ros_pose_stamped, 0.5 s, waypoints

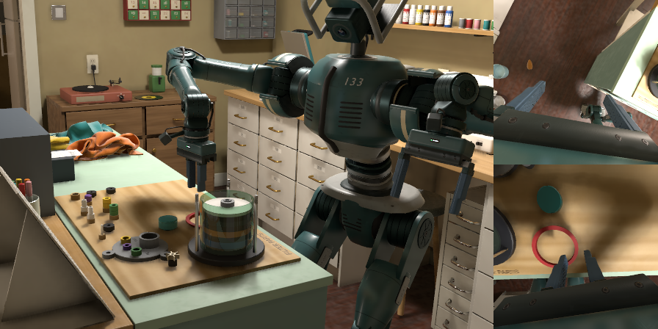R 374 -231 95, -1 0 -100, -6 -100 1, 32. L 359 407 220, 34 0 -94, -1 -100 0, 110. Base. Camera 1332 928 575, -68 -69 -27, -72 70 2
right_pose: {position: {x: 0.3739, y: -0.2312, z: 0.0948}, orientation: {x: 0.999, y: -0.031, z: -0.005, w: 0.002}}
right_gripper: {position: 0.0320}
left_pose: {position: {x: 0.3592, y: 0.4068, z: 0.2204}, orientation: {x: 0.985, y: -0.002, z: 0.175, w: 0.001}}
left_gripper: {position: 0.1100}
base: {forward: 0.0000, left: 0.0000, turn_left: 0.000}

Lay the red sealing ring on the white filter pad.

right_pose: {position: {x: 0.3735, y: -0.2320, z: 0.0663}, orientation: {x: 0.999, y: -0.031, z: -0.002, w: 0.005}}
right_gripper: {position: 0.0290}
left_pose: {position: {x: 0.3594, y: 0.4068, z: 0.2200}, orientation: {x: 0.985, y: -0.002, z: 0.175, w: 0.000}}
